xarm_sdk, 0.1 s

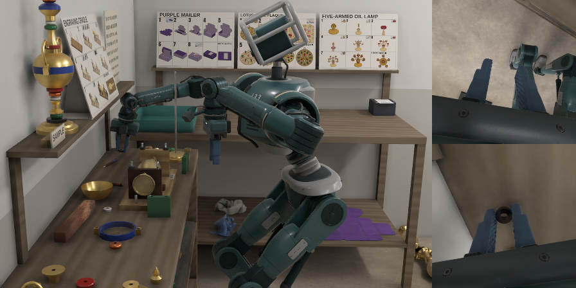R 545 -463 782, 18 -5 -98, -95 24 -19, 21. L 322 321 950, -1 0 -100, 0 -100 0, 32. Base. Camera 682 1903 1420, -22 -94 -25, -97 22 1
right.set_servo_cartesian([545.0, -462.5, 781.8, -169.2, -0.5, -104.0])
right.set_gripper_position(162)
left.set_servo_cartesian([321.6, 321.4, 950.5, -179.8, 0.4, 0.0])
left.set_gripper_position(245)
base.move(0.0, 0.0, 0.0)

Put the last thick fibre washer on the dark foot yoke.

right.set_servo_cartesian([529.6, -457.2, 803.3, -160.0, -0.3, -104.0])
right.set_gripper_position(0)
left.set_servo_cartesian([321.6, 321.7, 950.3, -179.8, 0.4, 0.0])
base.move(0.0, 0.2, 0.0)
